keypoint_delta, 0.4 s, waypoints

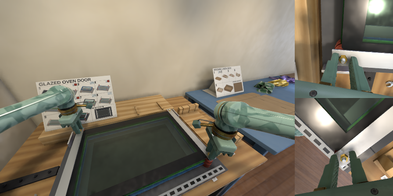R 264 405 241, 0 100 0, 17 0 99, 21. L -364 407 369, -1 100 1, 18 1 -98, 21. Base. Head 0 30. Camera 536, 0 50 87, 100 0 0

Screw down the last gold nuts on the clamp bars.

R500500500533500510468500493 L500500501528499518474500480 B500500501
